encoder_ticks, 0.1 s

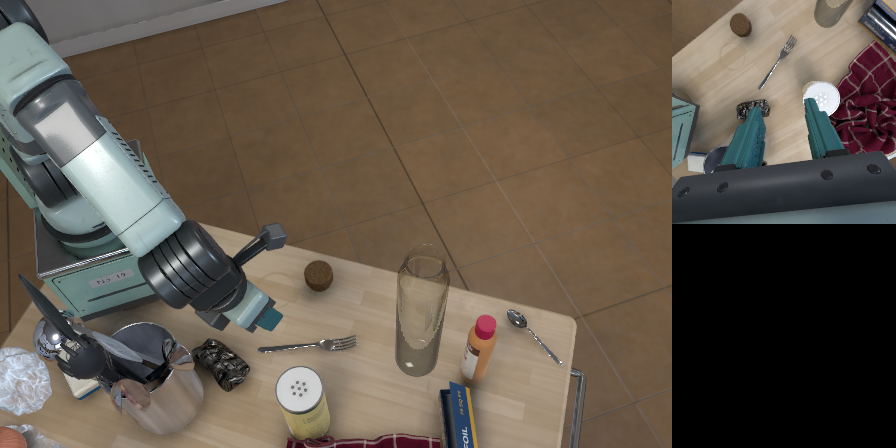R joints 72 17 8 109 18 59 75, 232 -378 345, 24 18 -95, 52 -86 -3, 44. Camera 254 -817 1115, 13 57 -81, 95 -31 -7
2871,2247,2142,3286,2249,2716,2900,44

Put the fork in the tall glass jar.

2868,2261,2158,3312,2239,2668,2811,44
